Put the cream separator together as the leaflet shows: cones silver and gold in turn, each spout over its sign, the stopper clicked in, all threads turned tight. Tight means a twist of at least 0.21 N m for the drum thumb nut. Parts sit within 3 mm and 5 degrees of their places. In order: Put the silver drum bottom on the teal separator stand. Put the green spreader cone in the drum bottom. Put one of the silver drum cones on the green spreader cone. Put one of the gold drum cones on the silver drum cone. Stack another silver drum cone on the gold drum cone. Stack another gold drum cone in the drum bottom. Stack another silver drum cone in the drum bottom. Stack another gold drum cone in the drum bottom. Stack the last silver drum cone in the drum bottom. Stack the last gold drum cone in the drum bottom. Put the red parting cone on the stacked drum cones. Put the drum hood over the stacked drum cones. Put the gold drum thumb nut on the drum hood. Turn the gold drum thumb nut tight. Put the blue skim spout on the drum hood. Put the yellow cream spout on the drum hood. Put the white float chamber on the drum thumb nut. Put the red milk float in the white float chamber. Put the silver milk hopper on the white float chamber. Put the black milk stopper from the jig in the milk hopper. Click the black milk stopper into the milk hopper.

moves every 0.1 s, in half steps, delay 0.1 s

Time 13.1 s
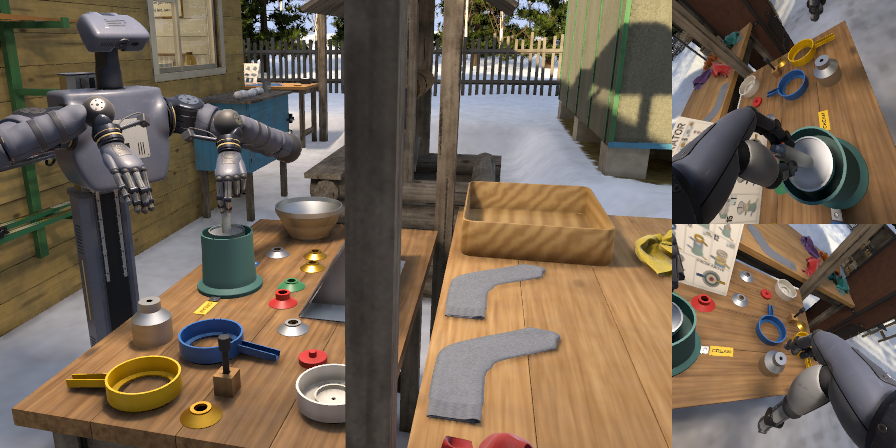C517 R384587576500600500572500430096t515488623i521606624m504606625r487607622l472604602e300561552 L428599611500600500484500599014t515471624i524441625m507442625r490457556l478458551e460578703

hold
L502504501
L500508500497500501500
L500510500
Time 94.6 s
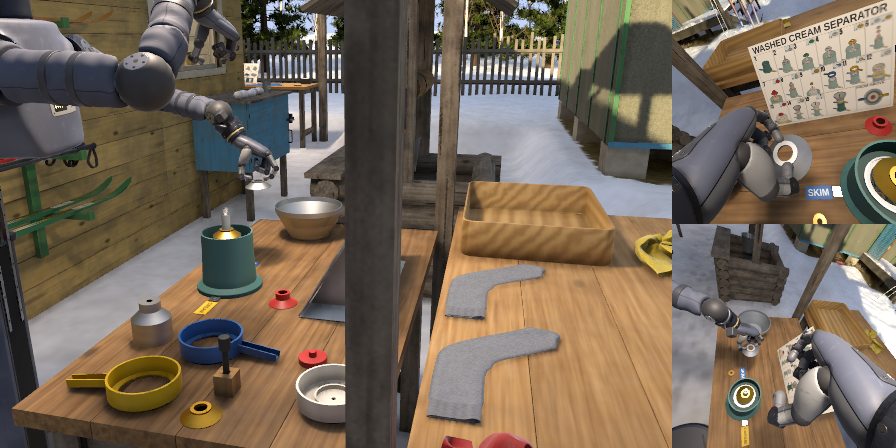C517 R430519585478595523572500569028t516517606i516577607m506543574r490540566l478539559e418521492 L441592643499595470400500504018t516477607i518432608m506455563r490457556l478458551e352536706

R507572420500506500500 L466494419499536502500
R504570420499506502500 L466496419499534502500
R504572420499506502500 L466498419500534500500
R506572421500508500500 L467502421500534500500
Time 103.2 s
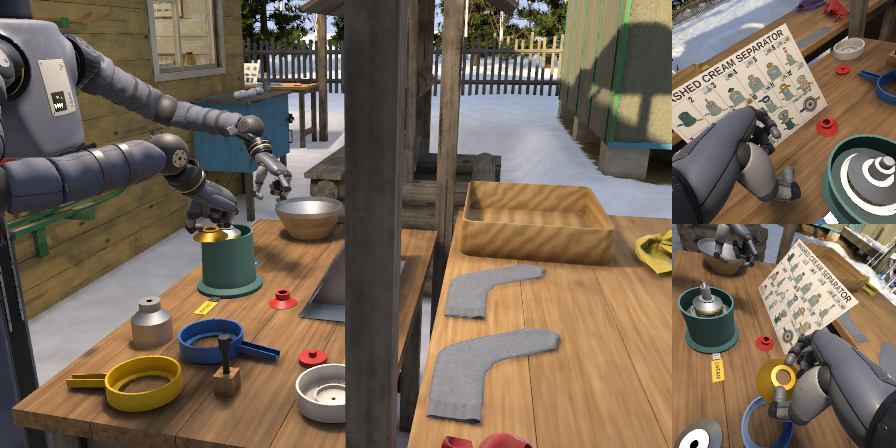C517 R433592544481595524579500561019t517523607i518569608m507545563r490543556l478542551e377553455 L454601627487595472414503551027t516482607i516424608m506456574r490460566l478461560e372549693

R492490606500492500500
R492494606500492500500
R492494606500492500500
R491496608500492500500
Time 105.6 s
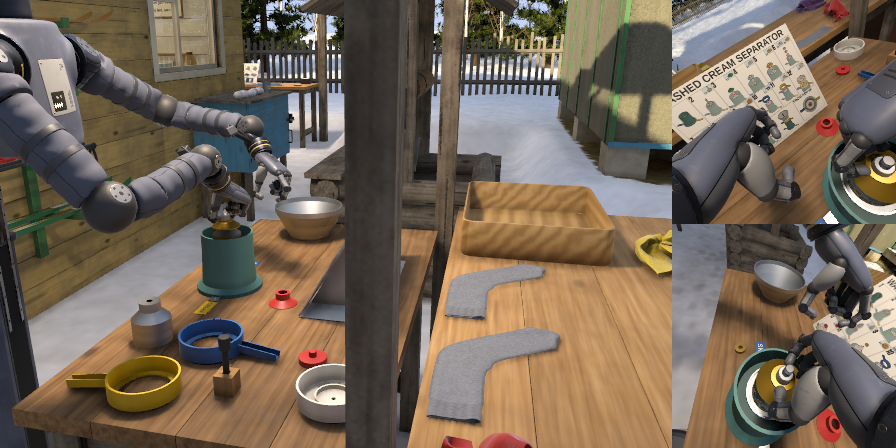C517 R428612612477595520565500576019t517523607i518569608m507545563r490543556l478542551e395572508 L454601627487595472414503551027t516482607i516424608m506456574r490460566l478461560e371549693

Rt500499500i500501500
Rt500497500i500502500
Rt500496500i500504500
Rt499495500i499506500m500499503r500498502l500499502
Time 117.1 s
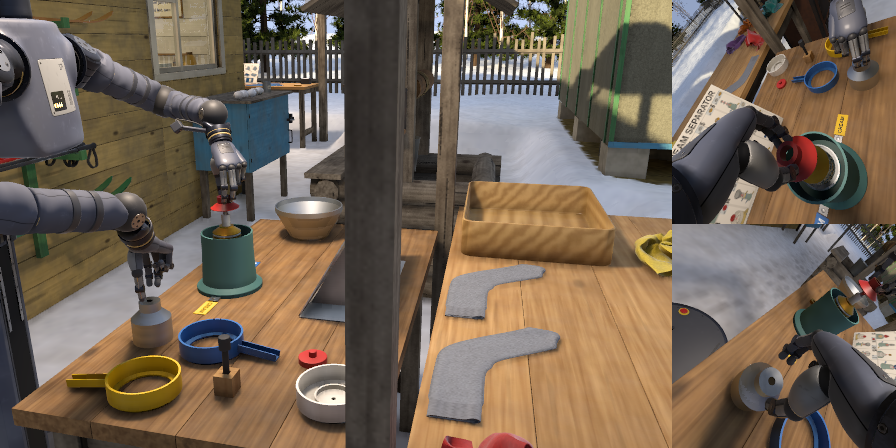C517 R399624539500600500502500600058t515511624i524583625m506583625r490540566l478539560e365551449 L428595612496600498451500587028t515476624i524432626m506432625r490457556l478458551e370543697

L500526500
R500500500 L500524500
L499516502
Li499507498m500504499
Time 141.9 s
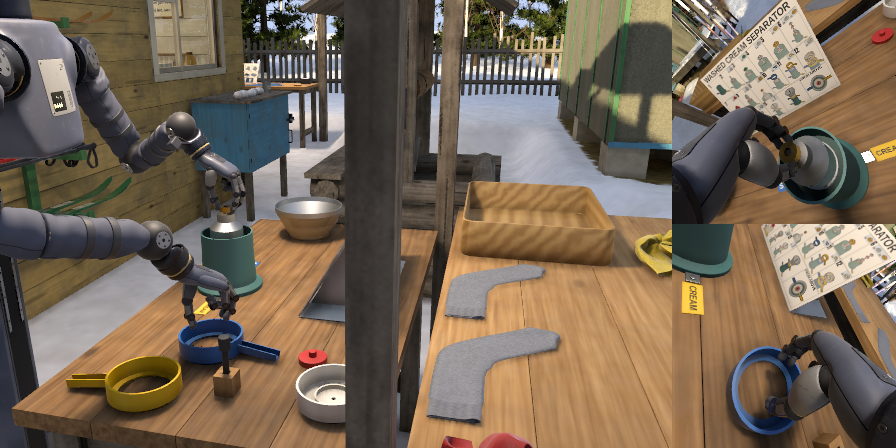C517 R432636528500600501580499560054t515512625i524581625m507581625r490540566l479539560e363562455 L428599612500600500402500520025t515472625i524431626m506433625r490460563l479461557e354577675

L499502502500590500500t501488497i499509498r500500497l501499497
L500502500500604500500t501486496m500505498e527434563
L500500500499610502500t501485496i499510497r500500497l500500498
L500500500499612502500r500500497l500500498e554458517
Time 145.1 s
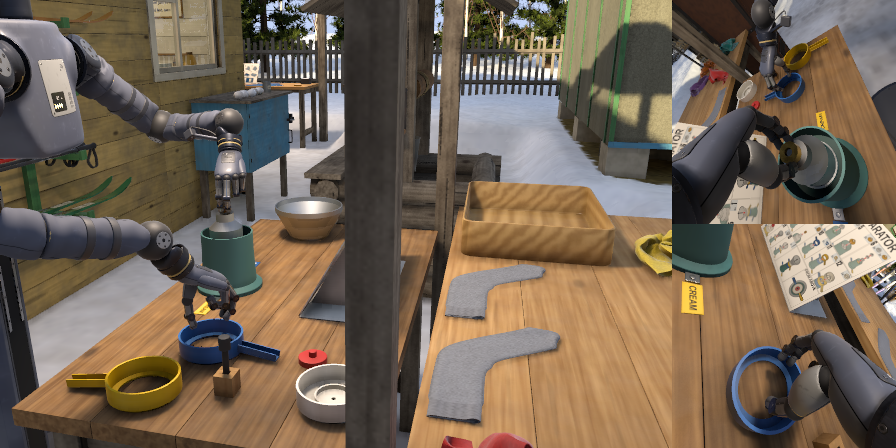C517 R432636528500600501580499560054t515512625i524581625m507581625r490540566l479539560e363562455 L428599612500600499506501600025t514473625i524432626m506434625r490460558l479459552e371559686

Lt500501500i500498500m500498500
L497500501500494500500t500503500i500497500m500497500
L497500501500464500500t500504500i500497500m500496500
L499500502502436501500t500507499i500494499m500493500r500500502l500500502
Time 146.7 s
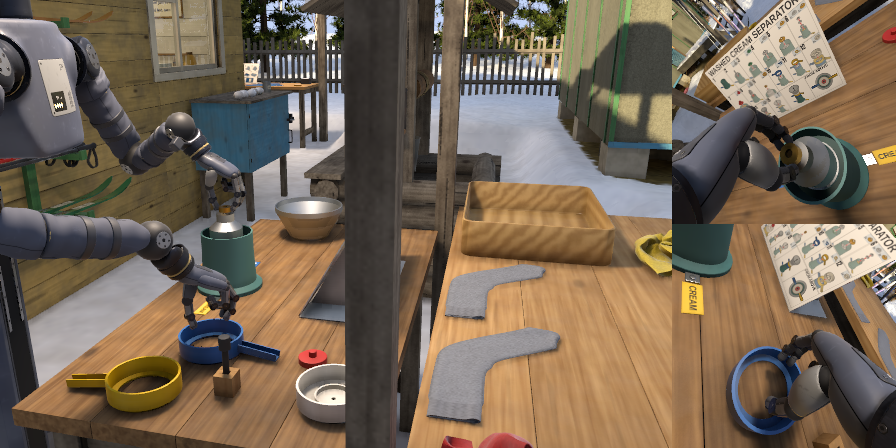C517 R432636528500600501580499560054t515512625i524581625m507581625r490540566l479539560e363562455 L428599612500600499400500504025t514474624i524433625m506434625r490460565l479461559e354580671

L500500500t501490498
Li499506499m500504499r500500497l501499497
L500500500500504500500r500500497
L500500500500516500500l500500498
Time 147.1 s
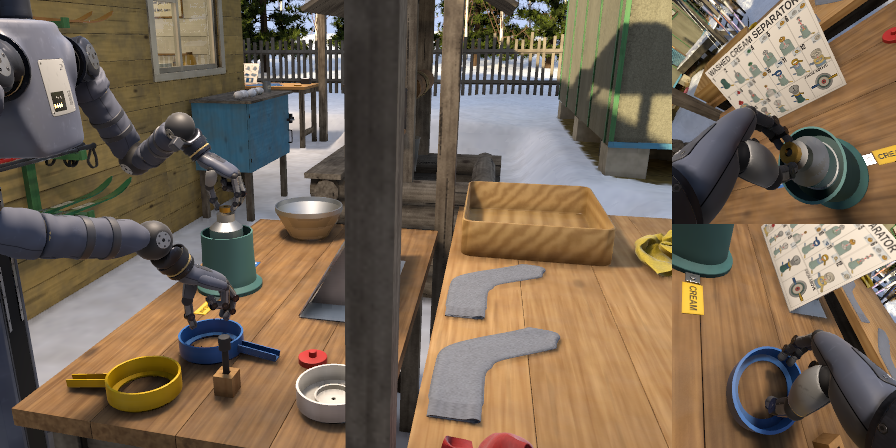C517 R432636528500600501580499560054t515512625i524581625m507581625r490540566l479539560e363562455 L428599612500600499400500507025t514473624i524433626m507435625r491460561l479460555e354580671

L500500500500536500500t502490498r500500497l500500498
L500502500500560500500l500500498
L500502500500582500500t501489497m500504498r500499497l500499498
L500502500500600500500t500488497i499507498m500505498l500499498
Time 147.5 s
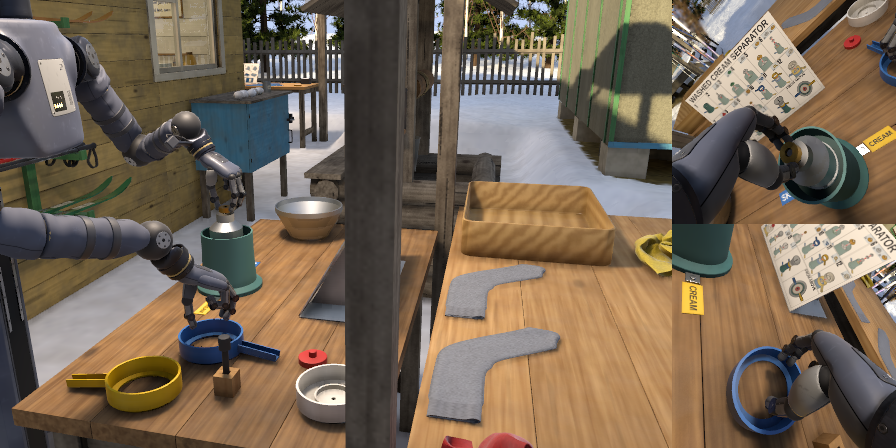C517 R432636528500600501580499560054t515512625i524581625m507581625r490540566l479539560e363562455 L428599612500600500416500554024t515473624i523433626m507435625r491459558l479460553e355572682

L500502500500608500500t500487497r499499498e535440548
L499502502499608502500r499499499l500499499
L500500500497604501500r499499499l500499499
L500500500497596501500
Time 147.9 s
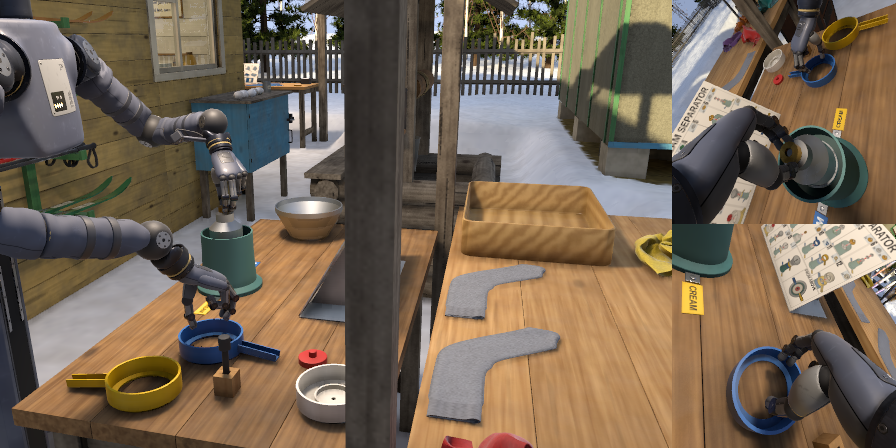C517 R432636528500600501580499560054t515512625i524581625m507581625r490540566l479539560e363562455 L428599612500600500469500595024t515473624i523433625m507435625r490458557l478459552e365561688

L498500499500580500500t500493498i500505499m500503499
L498500499500556500500t500499500i500501500m500501500
L497500501500528500500t500501500i500499500m500499500l500501501
L499500502500500500500t500502500i500497500m500497500
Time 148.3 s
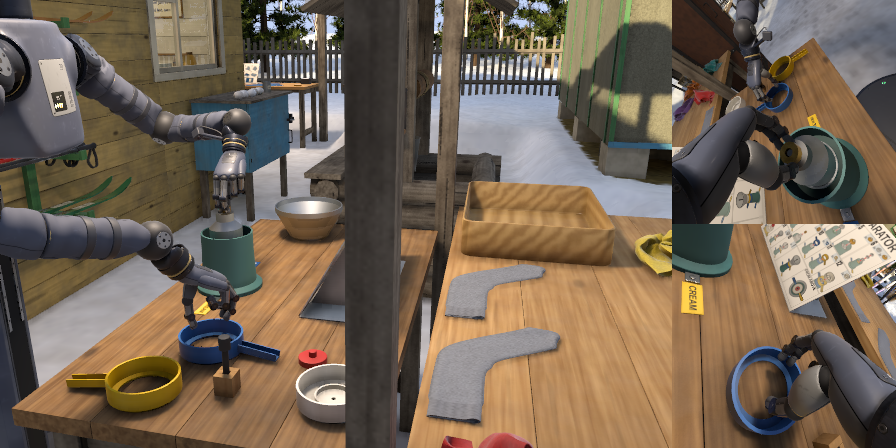C517 R432636528500600501580499560054t515512625i524581625m507581625r490540566l479539560e363562455 L428599612500600499511501599026t515474625i524432626m507434625r490458556l478459551e373560684

L499502502500472500500t500503500i500496500m500496500
L499502502500442500500t500506500i500494500m500493500r500501502l501500501
L499500502500420500500t500505500i500496500m500493500l500500503e446510521
L498500499500404500500i500498500r500501506l501501503
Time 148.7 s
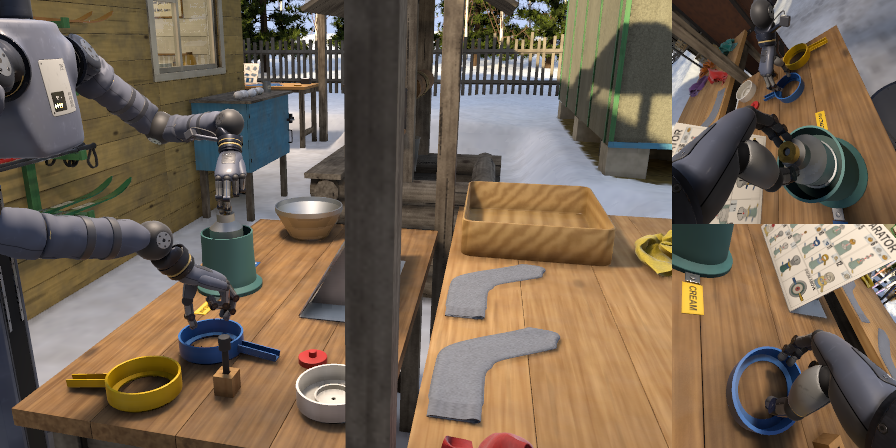C517 R432636528500600501580499560054t515512625i524581625m507581625r490540566l479539560e363562455 L428599612500600500465500594039t515480625i524426626m507426625r490459558l478459554e366561688

L498498499500396500500t500493500i500506500m500504500r500501508l501502507
L499498497500394500500t500493500i500506500m500504500e454544478
L501498498500396500500i500506500m500505500
L501500498500402500500t500495500i500500499m500505500
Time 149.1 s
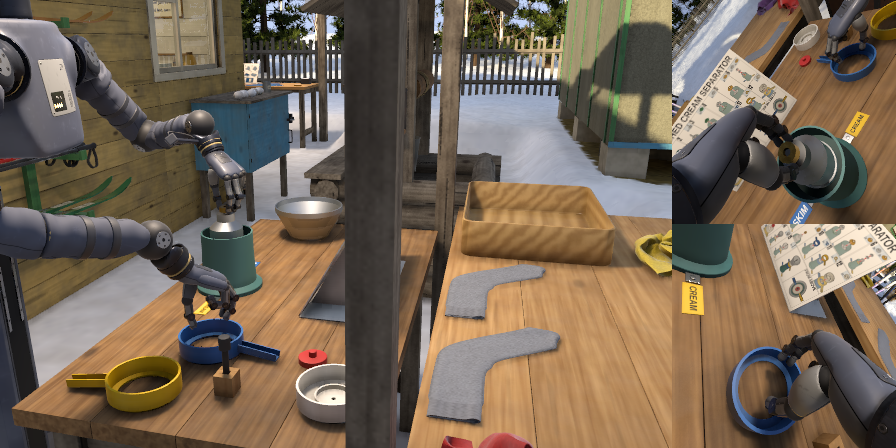C517 R432636528500600501580499560054t515512625i524581625m507581625r490540566l479539560e363562455 L428599612499600499414500551029t515474625i524431626m507430625r490460566l479461560e356569684

L502500501501414498500t501500500i500499500
L500500500503438499500t501500500m500505500
L499500497502466501500m500505500
L501500498502496501500t501495499i500502500m500501500
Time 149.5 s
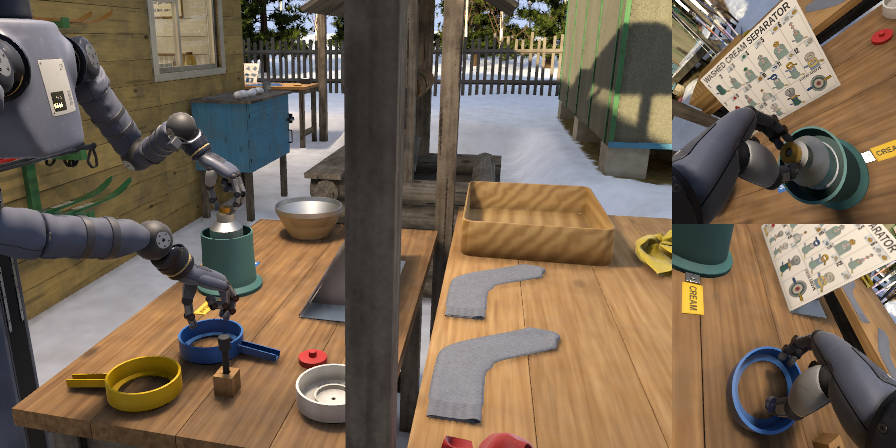C517 R432636528500600501580499560054t515512625i524581625m507581625r490540566l479539560e363562455 L428599612500600499400500506028t514475625i524430626m507435626r490460566l479461560e355578673

L500502500502524501500t501489498i499504499m500502499r500500498l500499498
L499502502500554500500t501487497i499505499r500500497l501500497
L499500502500578500500m499505498l501500497
L500502500500596500500i500505499r500500497l501499497
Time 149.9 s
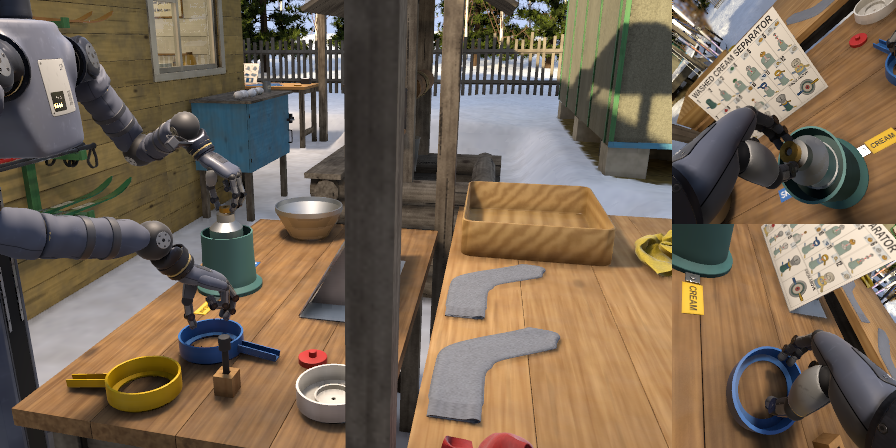C517 R432636528500600501580499560054t515512625i524581625m507581625r490540566l479539560e363562455 L428599612500600500409500541025t515472624i523431625m506434625r490460563l479461557e356572682

L500502500499606502500t500489498i500506499m500506498r500500497l501500497
L500500500497608501500t500488497m500506498l500500498e542448531
L500500500497606501500t500487497i499507499r500500497l500500498
L500500500497600501500i499507498l500500498
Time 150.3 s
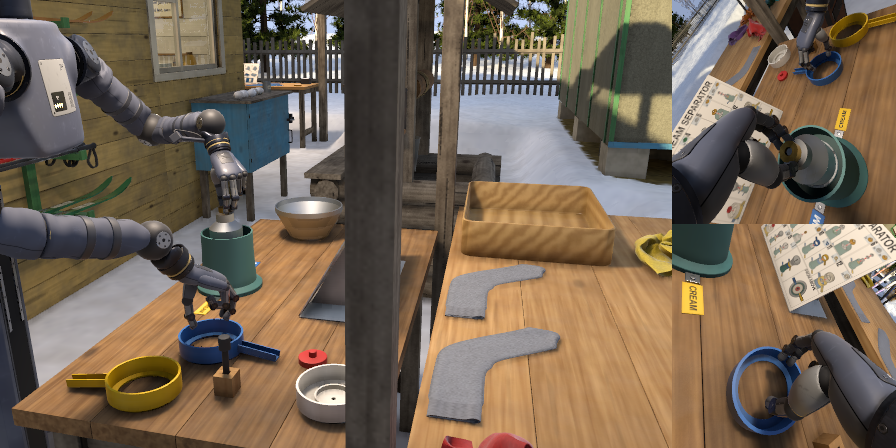C517 R432636528500600501580499560054t515512625i524581625m507581625r490540566l479539560e363562455 L428599612500600500464500593024t515472625i524431626m506434625r490460560l479461554e364560689

L498500499500586500500t500490498i499505499m500505499
L498500499500562500500t500497499i500502499m500502499r500500501l500500501
L497500501500538500500t500501500i500499500m500499500
L497500501500508500500t500502500i500498500m500498500
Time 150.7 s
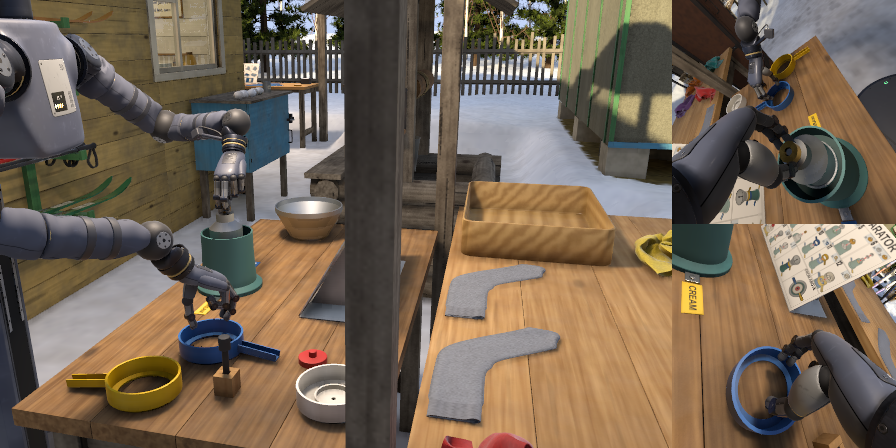C517 R433636528500600501580499560054t515512625i524581625m507581625r490540566l479539560e363562455 L428599612500600500511500599026t515473625i524430625m506433625r490460560l478461554e373559685

L499500502500480500500t500503500i500496500m500497500
L499500502500450500500t501504500i500495500m500496500
L499500502500426500500t501506500m500494500r500500502l500500502
L498500499500408500500i500499500m501494500l501501504e441514518
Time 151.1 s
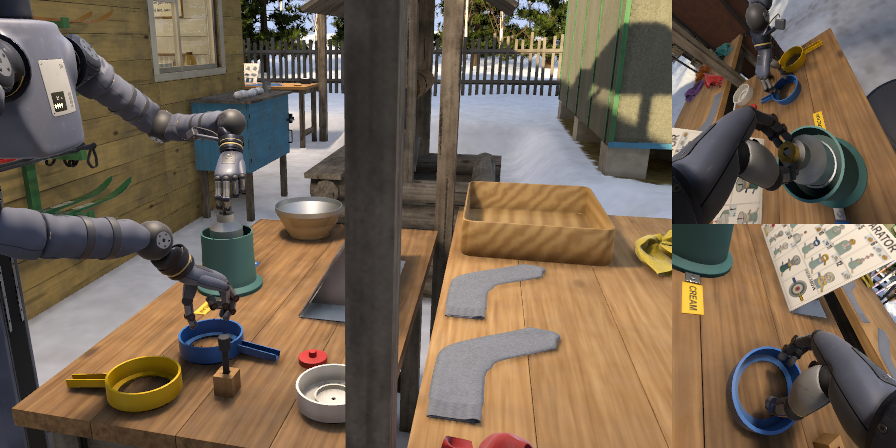C517 R432636528500600501580499560054t515512625i524581625m507581625r490540566l479539560e363562455 L428599612499600500479500598035t515477625i524425625m506428625r490460561l478460555e367559688

L499498497500398500500t500494500i500504500m501504500r500500505l501500505e437542493
L498498499500392500500t500493500i500505500m500505500e442558472
L500500500501390498500i500505500
L503498499501398498500t500494500i500505500m500506500
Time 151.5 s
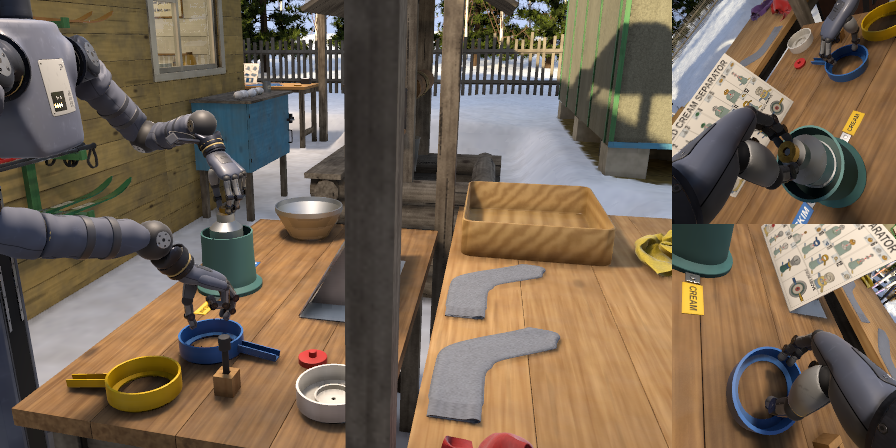C517 R432636528500600501580499560054t515512625i524581625m507581625r490540566l479539560e363562455 L428599612499600500416500554028t515473625i524429626m506431625r490460565l479461560e356570684

L503498499501410498500t500499500i500501500
L501500498500434500500i500499500m500506500
L499500497500460500500t501494498i500503499m500501499
L500500500502490501500t502487497i499506499m500502498r500499498l500500498
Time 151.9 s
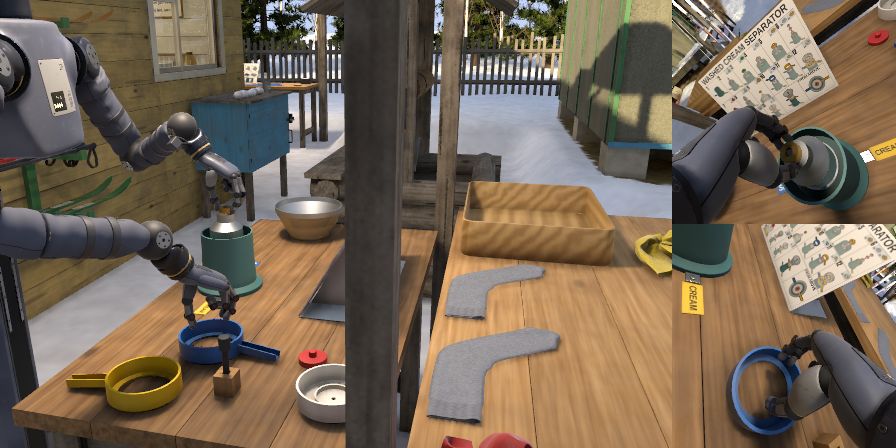C517 R432636528500600501580499560054t515512625i524581625m507581625r490540566l479539560e363562455 L428599612500600499400500506026t514473625i524430625m506434626r490460566l479461560e354579672

L500500500502516501500t502485496i499507499m500503498r500500497
L500500500503548499500t502489498i499506499m500503499l501500497
L500500500500572500500r500500497
L499502502500592500500t501490497i499507498r500500497l501500497
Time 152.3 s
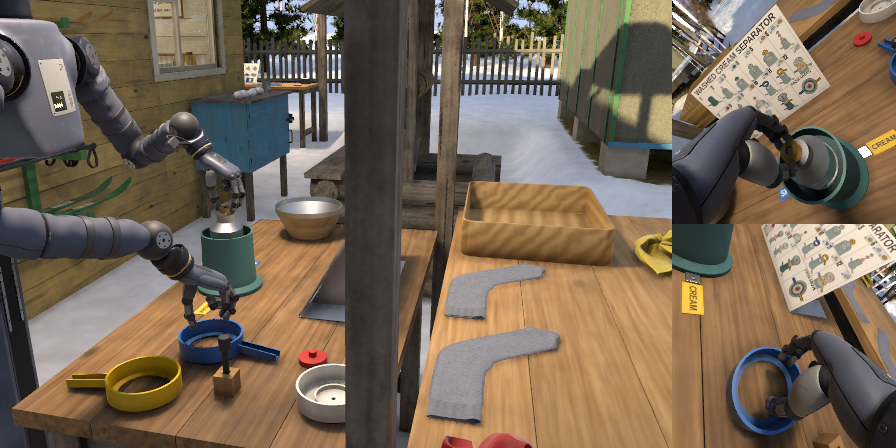C517 R432636528500600501580499560054t515512625i524581625m507581625r490540566l479539560e363562455 L428599612500600500411500545024t515471625i524430626m506435625r490460562l479460557e355573680

L500502500500606500500t501489497i499508498m500503499
L500500500499610502500t501487496i499509498m500504498r500500497l500500498e543444537
L500500500499608502500l500500498
L498500499497600501500r500499497l500500498
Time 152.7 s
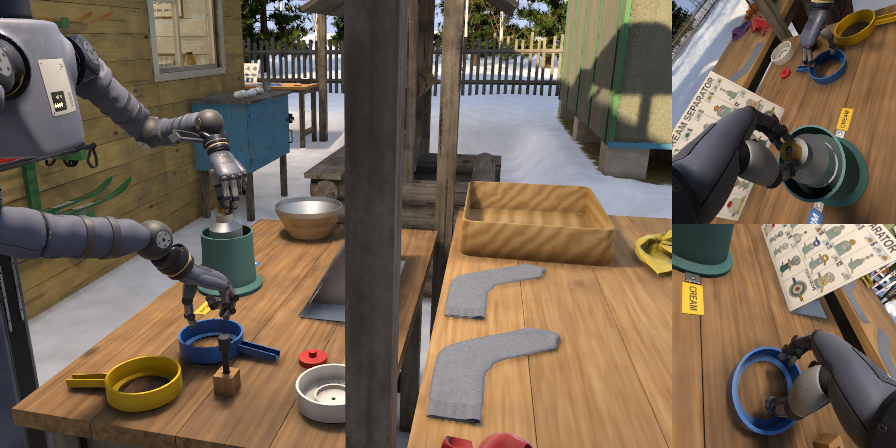C517 R432636528500600501580499560054t515512625i524581625m507581625r490540566l479539560e363562455 L428599612500600501461499592023t515471624i524430625m506435625r490460559l479460554e363562688

L498500499497590501500t501489497i499508498m500503499
L497500501498568499500t500496499i500503500m500502500r499500500
L497500501500544500500t500501500i500499500m500499500r500501502l500500501
L497500501500512500500t500502500i500498500m500498500
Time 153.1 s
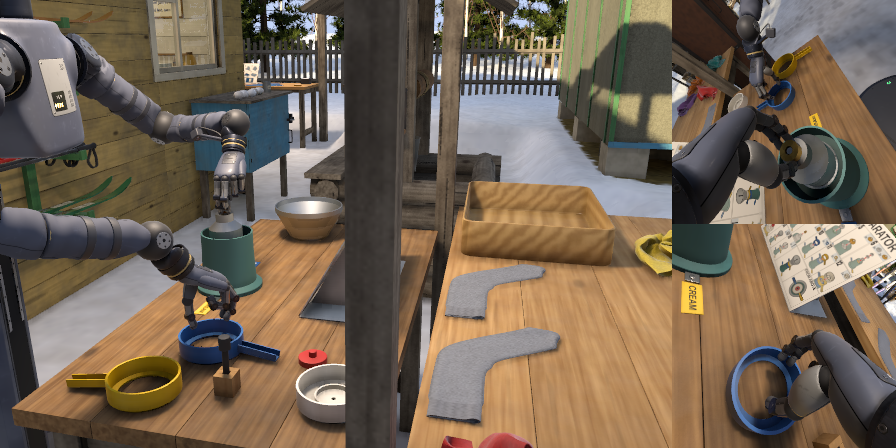C517 R433636528500600501580499560054t515512625i524581625m507581625r490540566l479539560e363562455 L428599612500600499512501599026t515472624i524429626m506434625r490460559l479460554e373560684

L497500501500486500500t500503500i500497500m500497500
L497500501500456500500t501504500i500496500m500496500
L499500502502430501500t501507500i500496500m500494500r500500502l500500502
L499498502500410500500i500499500m500495500e445510520
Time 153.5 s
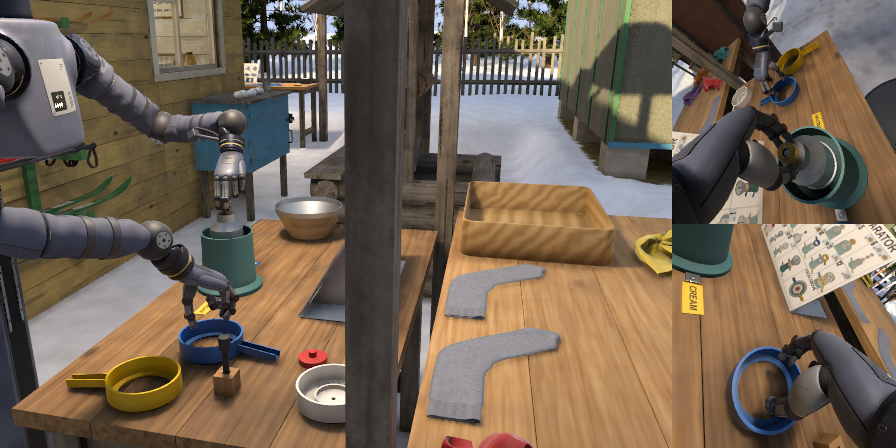C517 R432636528500600501580499560054t515512625i524581625m507581625r490540566l479539560e363562455 L428599612499600500473500596037t515478624i524425626m506428625r491461560l478460555e367560687

L500498500500400500500t500497500i500503500m500501500r499499506l500501505
L499500497500396500500t500494500i500506500m500504500
L501498498501394498500i500506500e461554466
L501498498501398498500t500495500i500506500m500504500
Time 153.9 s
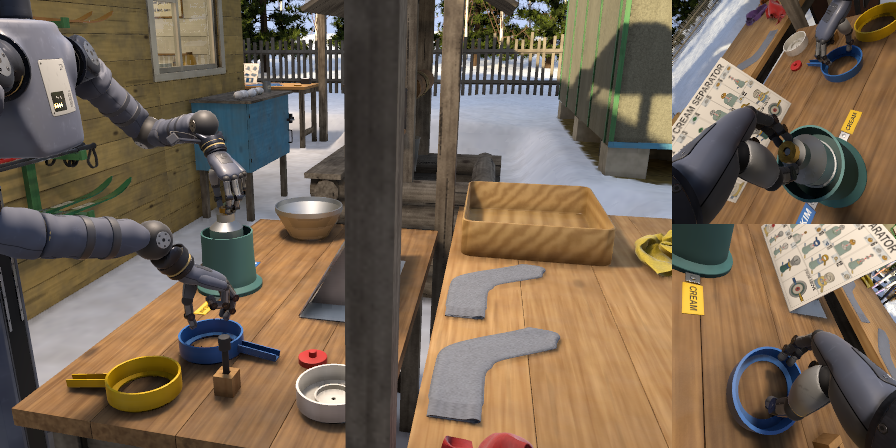C517 R432636528500600501580499560054t515512625i524581625m507581625r490540566l479539560e363562455 L428599612499600500419500559029t515474625i524430626m506430625r490460565l478461559e357567686

L501498498500406500500t500501500i500506500m500505500
L500500500500426500500t500501500i500501500
L500500500501452498500t501498499i499503499m500499500
L500500500503474499500t501491498i499503499m500500499
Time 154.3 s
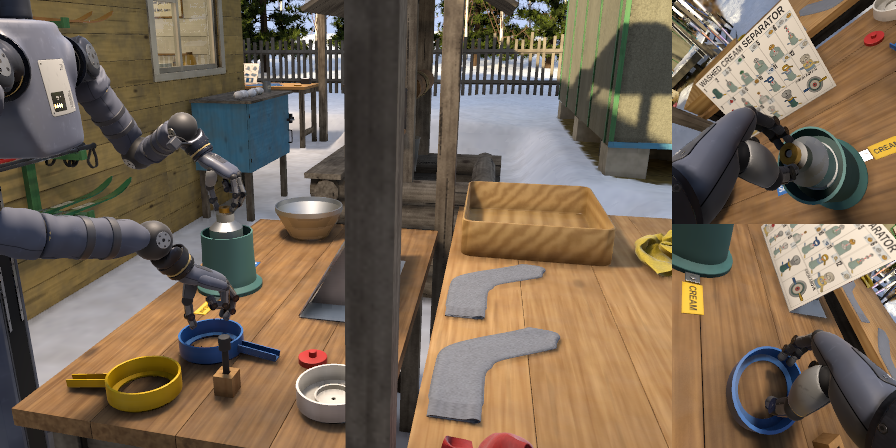C517 R432636528500600501580499560054t515512625i524581625m507581625r490540566l479539560e363562455 L428599612500600499400501508027t514475625i524433626m506434625r490460566l478461559e354578674

L500500500502490501500t502486497i499506498m500504498r500500497l501499498
Lt502485496i499508498m500506498l501499497
L500500500t503486497
Lr500500497l501499498
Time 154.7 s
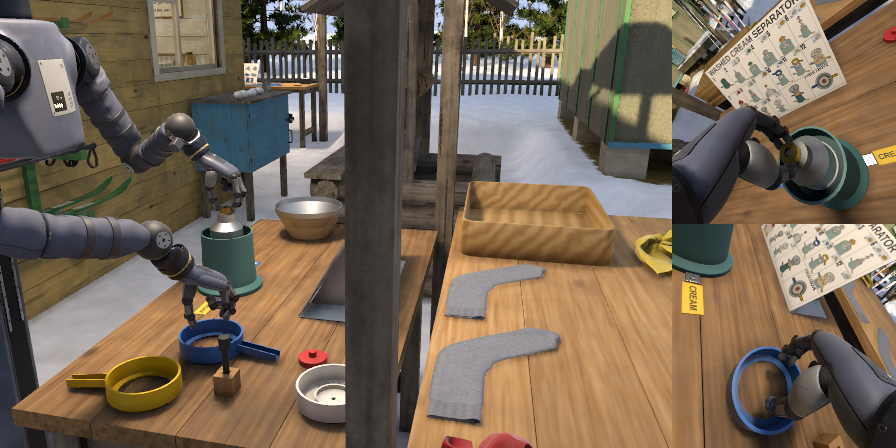C517 R432636528500600501580499560054t515512625i524581625m507581625r490540566l479539560e363562455 L428599612500600499400500504024t514473624i524433625m507434625r490460563l479460557e355579672

L500500500500508500500l501499498
L500500500500518500500r500500497l500500498
L500500500500540500500r500499497l500500498
L500500500500566500500
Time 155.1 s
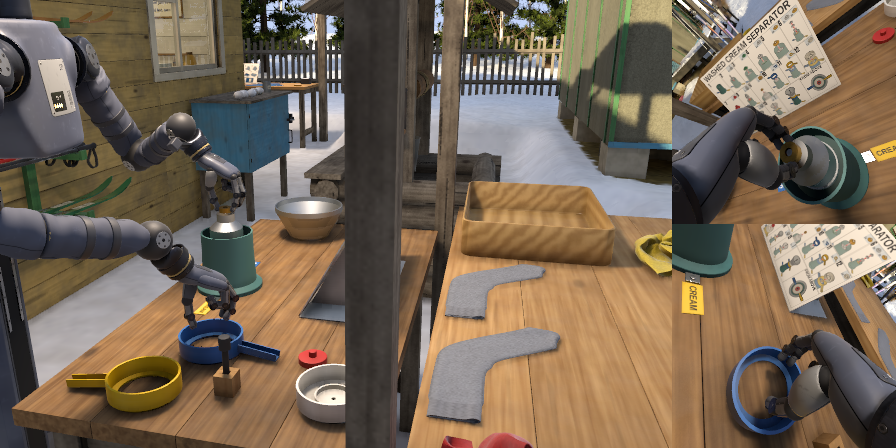C517 R432636528500600501580499560054t515512625i524581625m507581625r490540566l479539560e363562455 L428599612500600500402500519024t515473624i524432626m507434624r490460560l479460554e355576676

L499502502500588500500t501487497i499509498r500499497l500499498
L499502502500602500500
L500502500499608502500
L500502500499608502500t500487497m500504499r500499499l500499498
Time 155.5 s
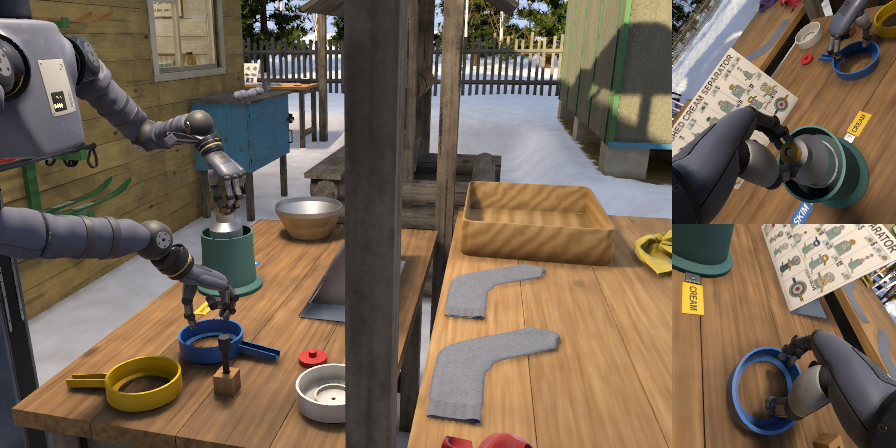C517 R432636528500600501580499560054t515512625i524581625m507581625r490540566l479539560e363562455 L428599612500600501447499585024t515473624i524433626m507435624r490459557l478459552e361562689

L500500500497602501500e552476495
L500500500497594501500
L498500499500576500500t500493498i499504499m500502499
L497500501500552500500t501500500i499500500m500501500r500501500l500501501
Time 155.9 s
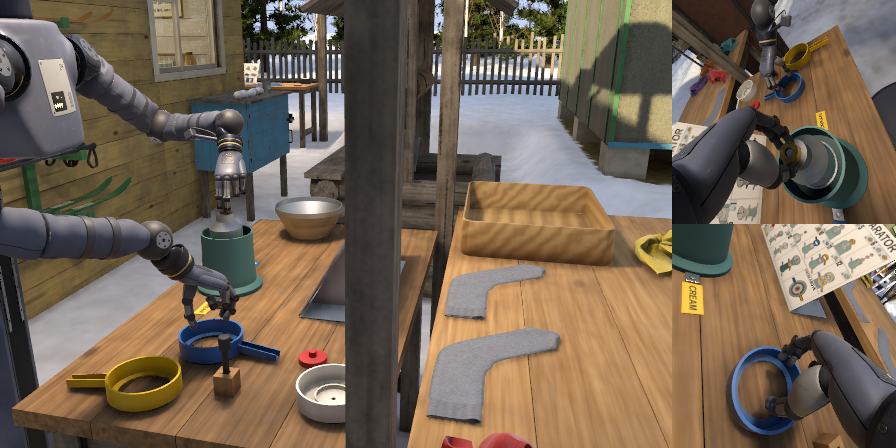C517 R432636528500600501580499560054t515512625i524581625m507581625r490540566l479539560e363562455 L428599612500600500502500600024t515473624i524432626m507434625r490458557l478458551e371559686

Lt501502500i500499500m500499500
L499500502500494500500t501503500i500497500m500497500
L499500502500464500500t500503500i501496500m500496500
L499500502500436500500t500506500i500494500m500493500r500501502l501500501
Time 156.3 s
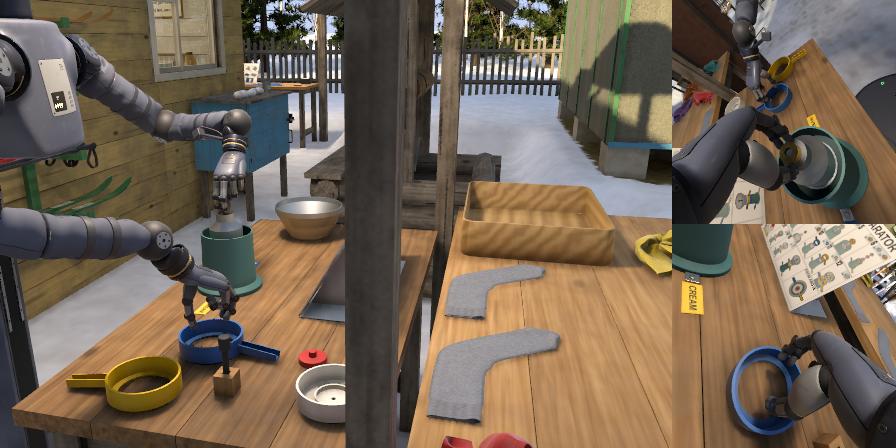C517 R432636528500600501580499560054t515512625i524581625m507581625r490540566l479539560e363562455 L428599612500600500500500600031t515476625i524429626m506431625r490459557l478459552e371559686

L498500499500416500500i500497500m500493500r500500504
L498500499500402500500t500503500m500496500r500501503l501501505e437532503
L500500500500394500500t500493500i499507500m500504501r500500508l501502507e438552481
L498500499500390500500t500493500m500504501
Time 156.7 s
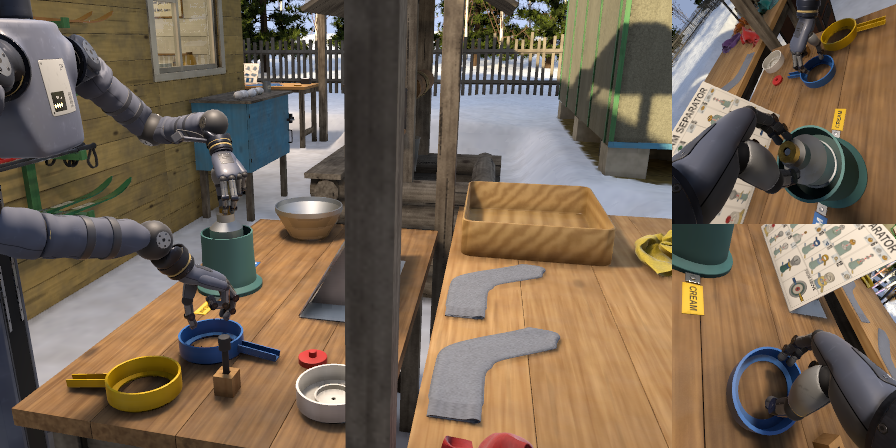C517 R432636528500600501580499560054t515512625i524581625m507581625r490540566l479539560e363562455 L428600612499600500436500577037t515479625i524427626m507426625r490460562l479460556e359565687

L501498498501394498500t500494500i500507500m500505500
L503498499501404498500t500495500i500501500m500506500r500500501
L502498501500422500500t500500499m500506500
L500500500502446501500m500506500
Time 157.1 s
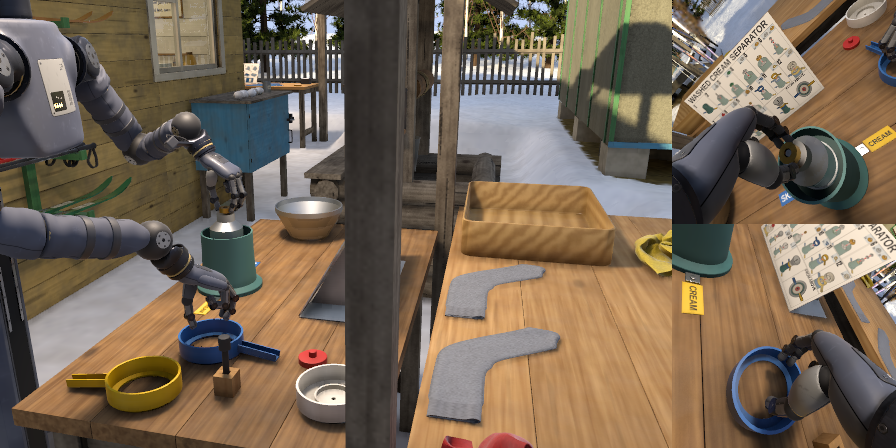C517 R432636528500600501580499560054t515512625i524581625m507581625r490540566l479539560e363562455 L428599612500600499401500513027t514475625i524431626m507434626r490460566l479461559e354577676

L500502500502474501500
L498502499502504501500t501493499i499505499m500502499
L498502499502532501500t502487498i499507498m500503498r500500497l500500498
L500500500500560500500t501489499
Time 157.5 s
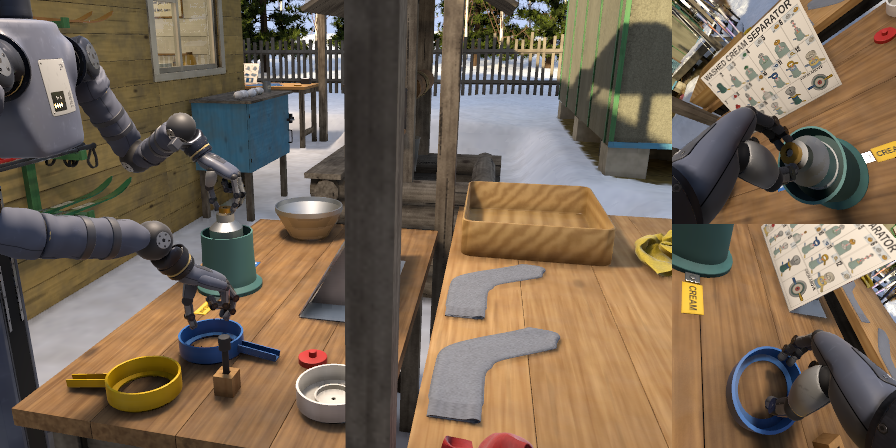C517 R432636528500600501580499560054t515512625i524581625m507581625r490540566l479539560e363562455 L428599612500600500403500523024t515473624i524432626m507435625r490460564l479461558e354577675

L500500500500584500500t501490498r500500497l501500497
L500500500500600500500t501489498i499507499m500504499r500500497l501499497
L500502500500608500500t501488497i499508498m500505498r500500497e535440548
L500500500497610501500t501487497i499509498r500500497l500500498
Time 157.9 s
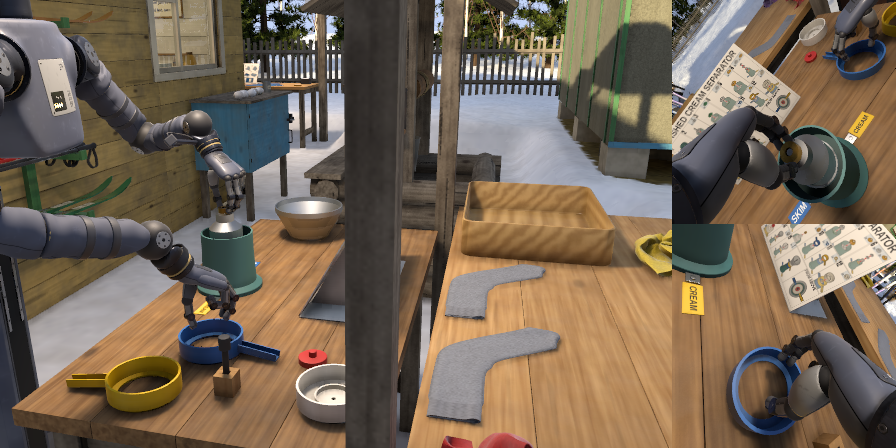C517 R432636528500600501580499560054t515512625i524581625m507581625r490540566l479539560e363562455 L428599612500600501444499583024t515472624i524432626m507435625r490460561l479460555e359564688

L500500500497604501500r500500497l500500498
L500500500497596501500l500500498
L498500499499580502500t500492498i500505499m500503499
L497500501500556500500t500499500i500501500m500501500r500500501l500500501
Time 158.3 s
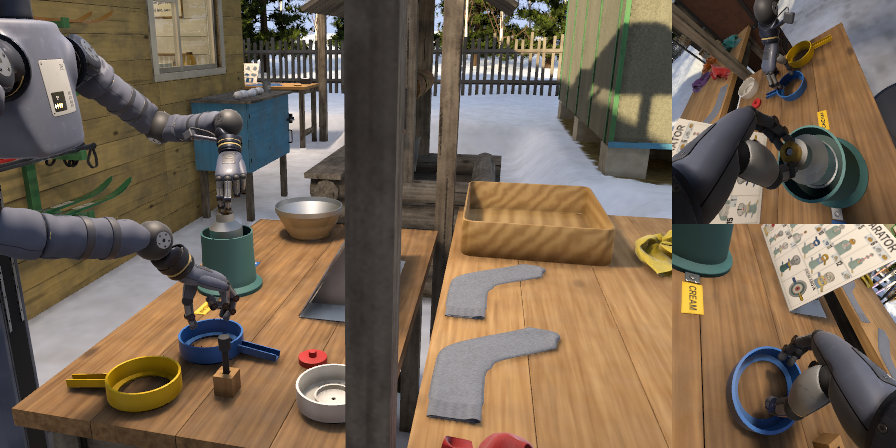C517 R433636528500600501580499560054t515512625i524581625m507581625r490540566l479539560e363562455 L428599612500600500505500600024t514472624i524432626m507435625r491460559l479460553e371560686

L497500501500528500500t500501500i500499500m500499500
L497500501500498500500t500503500i499498500m500498500
L497500501500470500500t501504500i500496500m500497500
L499500502500442500500t501506500i500494500m500493500r500500501l500500501
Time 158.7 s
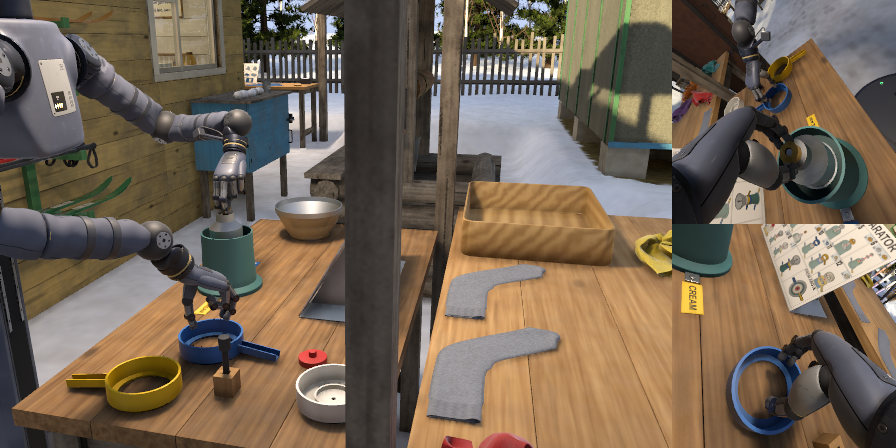C517 R432636528500600501580499560054t515512625i524581625m507581625r490540566l479539560e363562455 L428599612500600500496500600031t515476625i524428626m506432626r491460560l479460554e371560686

L499500502500420500500i500496500m500492500r500500502l501501502e445508523
L498500499500406500500m500493500l501501503e436526509
L498500499501396498500t500493500i500507500m500505500r499500505l500500505e435548485
L501498498501390498500t500493500m500505500
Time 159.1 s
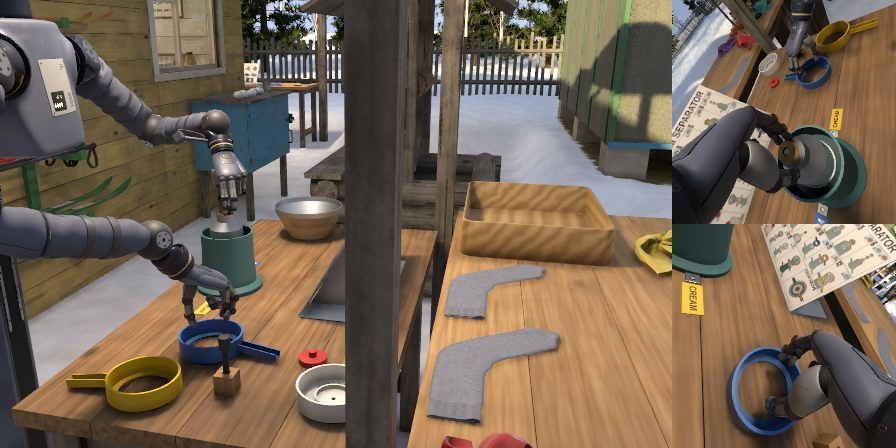C517 R432636528500600501580499560054t515512625i524581625m507581625r490540566l479539560e363562455 L428600612499600500432499573033t515476625i524429626m507428626r490460564l479461558e359565687

L501498498500392500500i500507500m500506500e460566446
L503498499500400500500t500495500i500502499m500506500
L500500500501416498500t500500499
L500500500501442498500m500506499
